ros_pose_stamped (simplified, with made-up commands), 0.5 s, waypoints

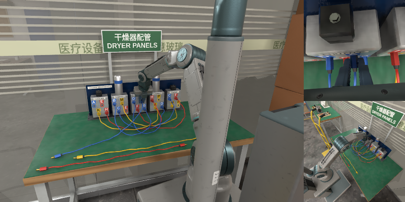R 745 -21 106, 48 -6 -88, -13 -99 -1, 14. Camera -304 373 535, 85 -38 -36, -41 -91 1
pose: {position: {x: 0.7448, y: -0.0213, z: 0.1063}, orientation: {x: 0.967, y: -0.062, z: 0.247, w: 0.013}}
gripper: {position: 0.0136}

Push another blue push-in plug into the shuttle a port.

pose: {position: {x: 0.7433, y: -0.0210, z: 0.1059}, orientation: {x: 0.964, y: -0.062, z: 0.259, w: 0.012}}
gripper: {position: 0.0000}
